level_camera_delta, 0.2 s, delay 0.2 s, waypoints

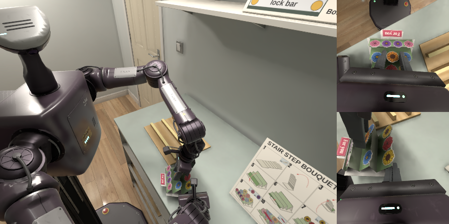R 72 747 437, 2 64 77, 100 -8 4, 0. L 8 695 494, -33 94 4, 2 -3 100, 34. Base. Camera 787, -2 59 81, 100 4 0

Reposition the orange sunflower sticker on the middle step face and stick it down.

R499500512498486516499 L500492504501489513498 B500500499
